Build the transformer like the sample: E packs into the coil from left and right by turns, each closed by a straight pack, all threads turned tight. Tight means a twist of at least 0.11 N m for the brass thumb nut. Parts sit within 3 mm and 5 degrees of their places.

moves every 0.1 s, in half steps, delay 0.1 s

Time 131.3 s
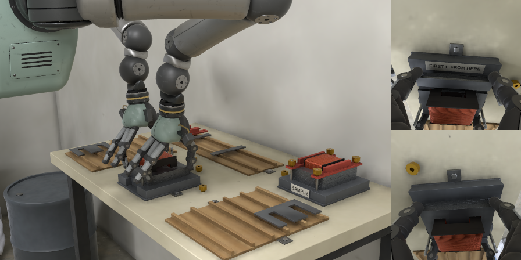C516 R481605538492599511417500445098t500442645i523603629m500557647r477603629e528502478 L463605564507599489583500556098t500559645i523397629m500443647r477399631e431503633

L504498490r500498498
hold
hold
Lr500498498
hold
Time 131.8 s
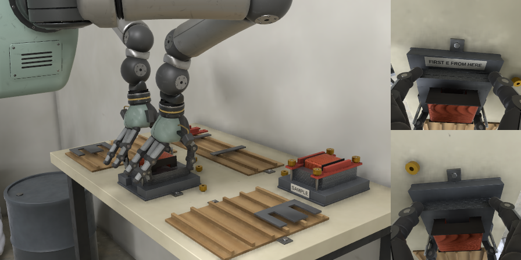C516 R481605538492599512417500445098t500441645i523603629m500557647r477603629e528502478 L464605563507599489583500556098t500559645i523397629m500443647r477399631e432504632

Rt500500501 Lt500499500r500497497
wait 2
R510488485t500498500m500501500 L491494511t500501500m500498500
R520474475t500494500m500506500 L482490524t500506500m500495500
R524448492t500491500m500508500 L468490539t500509500m500492500
R528428520t500490500m500510500 L455490552t500511500m500490500
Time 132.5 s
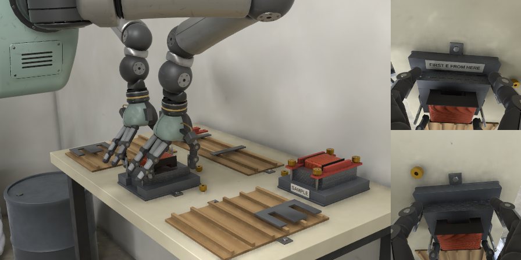C516 R484602535492599512417500445104t500438645i523603629m500560647r477603629e529498472 L462604566507599489583500556104t500562645i523397629m500440647r477399631e426502636

R541440559t500492500m500510500e496456521 L446494567502500501500m500490500e426482543
R550468590500500500500t500493500e493470552 L440498573503500502500t500507500
R555488603 L439500575503500502500
R559496606502500501500 L439500575504500505500
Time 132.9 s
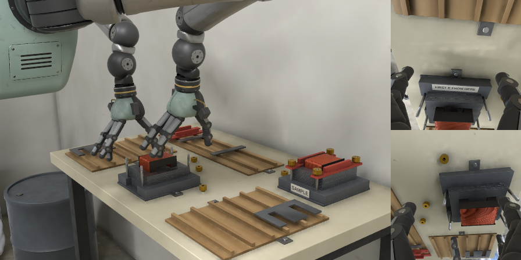C516 R494591549492599512417500445126t500428645i523603629m500572647r477603629e527491481 L450603581507599490583500556126t500572645i523397629m500428647r477399631e408499646

R558502603 L435502573504500505500
R558498603502500501500 L436496571503500502500
R557498602 L438498572503500502500
R557498602 L438498572505500503500
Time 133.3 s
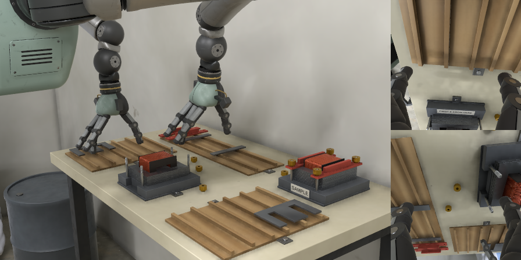C516 R507591572490599512417498445126t500426645i523603629m500572647r477603629e523492497 L437603597505600492583501556126t500574645i523397629m500428647r477399631e385498651

R558500603503500499500 L438498572
R559508598 L438498572503500502500
R550536581 L443502568504500505500
R539562562502500501500 L449504558
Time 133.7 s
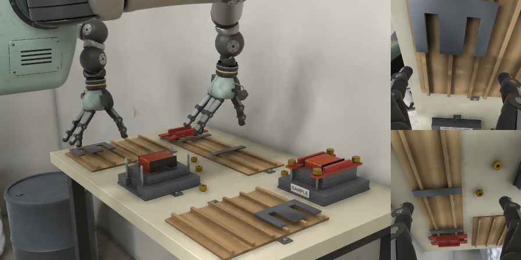C516 R519593594489599513417498444126t500426645i523603629m500572647r477603629e512497518 L423603614503600495583501556126t500574645i523397629m500428647r477399631e363498650

R525564535 L464508541503500502500
R513550513 L478512524
R506526499502502497500 L490508508e488512497
hold
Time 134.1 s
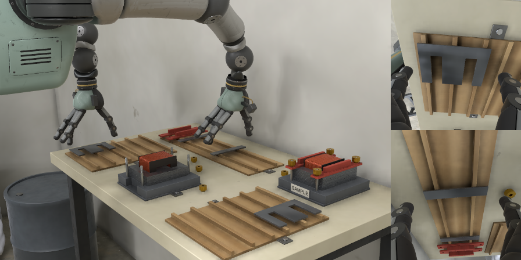C516 R523605601489598513417498444126t500426645i523603629m500572647r477603629e504506526 L416606622501600496583501556126t500574645i523397629m500428647r477399631e354500648

hold
hold
hold
hold
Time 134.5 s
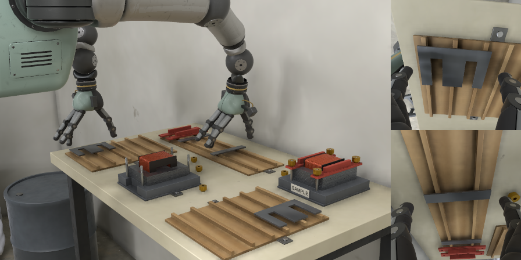C516 R523606601490599514417499445126t500426645i523603629m500572647r477603629e504506526 L416606622501600496583501556126t500574645i523397629m500428647r477399631e354501648

hold
R500498493 L500498496
hold
R500498496
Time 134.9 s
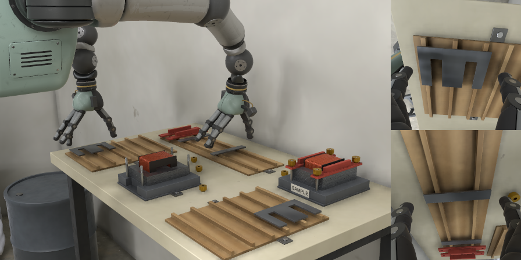C516 R523606601490599514417499445126t500426645i523603629m500572647r477603629e505506525 L416606622501600496583501556126t500574645i523397629m500428647r477399631e354501648

hold
hold
R495510497 L496510500
R492524497 L491520499
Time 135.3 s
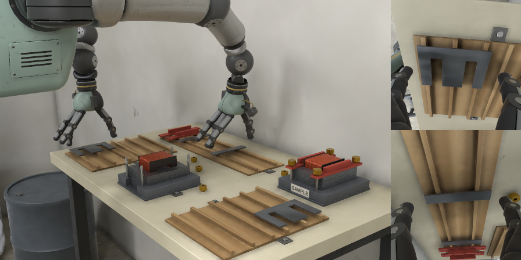C516 R523606601490599514417499445126t500426645i523603629m500572647r477603629e504506526 L416606622501600496583501556126t500574645i523397629m500428647r477399631e354501648

R492528497 L491524499
R493524496 L493524500
R495520497 L497520498
R498514496 L498514496
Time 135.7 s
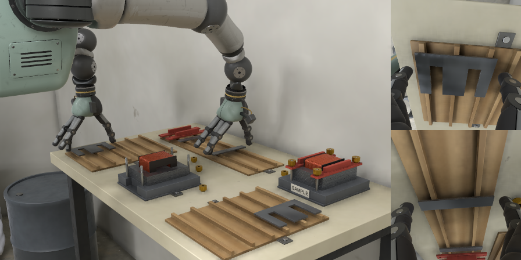C516 R522612601490599514417499445126t500426645i523603629m500572647r477603629e503510527 L415612623501600496583501556126t500574645i523397629m500428647r477399631e355502648

R498508496
L499500497
hold
hold
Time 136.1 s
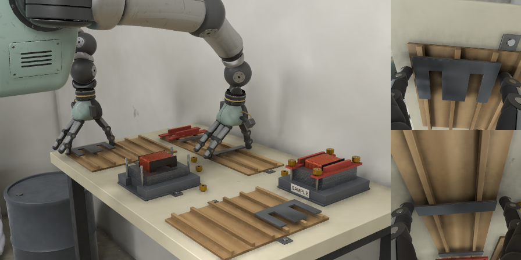C516 R522614601490599514417499445126t500426645i523603629m500572647r477603629e502511527 L415613622501600496583501556126t500574645i523397629m500428647r477399631e355503648

hold
R500496496
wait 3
Rt500503500m500497500 Lt500496500m500503500r500498498
Rt500506500m500494500 Lt500492500m500507500
Rt500509500m500491500 Lt500490500m500509500
Rt500507501m500496501r500499501 Lt500496501i500501501m500505501r500498498
